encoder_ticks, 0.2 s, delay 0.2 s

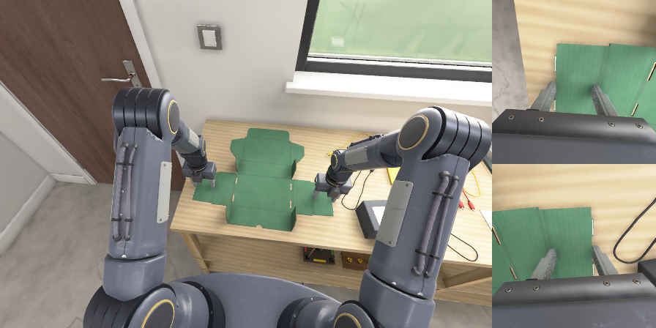R joints 1 53 -11 94 -19 33 10, 498 -241 15, 0 2 -100, -3 -100 -2, 60. L joints -11 57 -25 92 4 32 -7, 509 224 15, 0 -2 -100, -2 -100 2, 60. Torso joints 559. Base. Head 6 52. Camera 48 8 765, 61 7 -79, 11 -99 0
2057,2649,1924,3116,1831,2420,2167,60,1923,2697,1761,3092,2088,2417,1966,60,559,0,0,2048,2117,2641

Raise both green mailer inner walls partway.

1979,2625,1886,3129,1815,2456,2220,60,1838,2685,1712,3104,2070,2445,2027,60,559,0,0,2048,2116,2641
